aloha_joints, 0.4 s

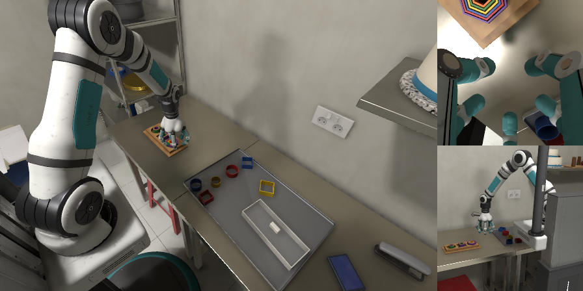R joints -35 34 109 0 37 125, 478 291 924, 0 1 -100, 0 -100 -1, 59, tips 0 -38 147, 35 -11 147, 22 30 146, -22 30 146, -36 -11 147. Torso joints 737. Base. Camera 140 -377 1595, 49 54 -69, 76 -65 3
[-0.605, 0.593, 1.899, 0.005, 0.641, 2.174, 0.37, 0.000, -0.038, 0.147, 0.035, -0.011, 0.147, 0.022, 0.030, 0.146, -0.022, 0.030, 0.146, -0.036, -0.011, 0.147, 0.737, 0.000, 0.000, 0.000]

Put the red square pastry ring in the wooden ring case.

[-0.438, 0.479, 2.107, 0.005, 0.549, 2.027, 0.37, 0.000, -0.038, 0.147, 0.036, -0.011, 0.146, 0.022, 0.031, 0.146, -0.022, 0.031, 0.146, -0.036, -0.011, 0.146, 0.737, 0.000, 0.000, 0.000]
